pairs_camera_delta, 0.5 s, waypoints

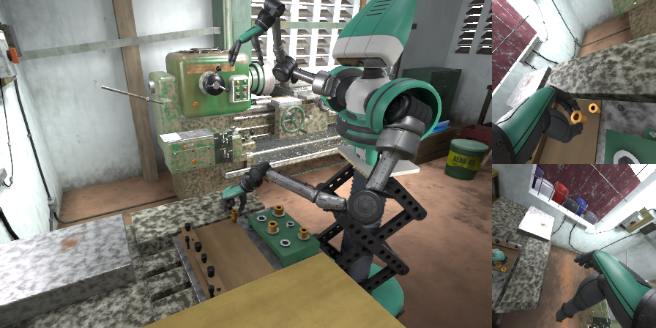R 4 -397 1103, 0 91 41, -99 5 -9, 96, tips 15 -12 123, 21 106 124, 4 106 125, -13 107 122, -28 104 102. L -42 175 1050, 0 91 42, 91 17 -38, 20, tips 15 -29 124, 24 -66 125, 6 -64 125, -10 -42 56, -22 -41 51. Base. Camera 683, -1 -91 -42

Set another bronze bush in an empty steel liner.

R: position x=+0 y=+0 z=+0 rotation rx=+0.0 ry=+0.0 rz=+0.0 | L: position x=+98 y=-10 z=-7 rotation rx=+0.1 ry=+4.7 rz=+1.5 grip=-15 thumb thumb_x=+1 thumb_y=-16 thumb_z=-5 index index_x=-1 index_y=+8 index_z=-2 middle middle_x=+0 middle_y=+8 middle_z=-3 ring ring_x=-1 ring_y=+0 ring_z=+0 little little_x=+0 little_y=-1 little_z=-1 | base forward=+0 left=+0 turn_left=+0.0
